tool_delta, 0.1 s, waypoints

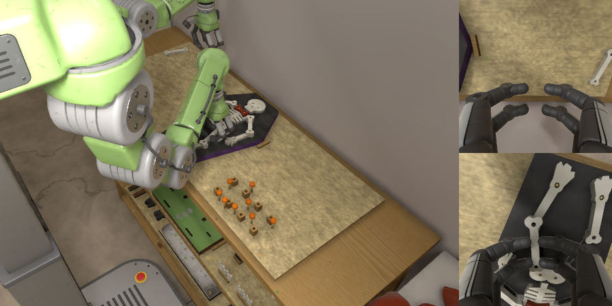R -35 852 891, 0 100 0, -79 0 62, 8, tips 18 -13 130, 18 11 130, -18 12 130, -18 -12 130. L -64 791 1263, 0 100 0, -59 0 81, 21, tips 19 19 131, 18 -18 131, -18 -18 131, -18 18 131. Base. Camera 893, 1 72 69, 100 -2 0

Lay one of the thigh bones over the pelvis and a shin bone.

R500500494500500500506t500498500i500503500m500503500r500497500 L500500500500500500494t500498499i500506498m500506498r500495498 B501500500
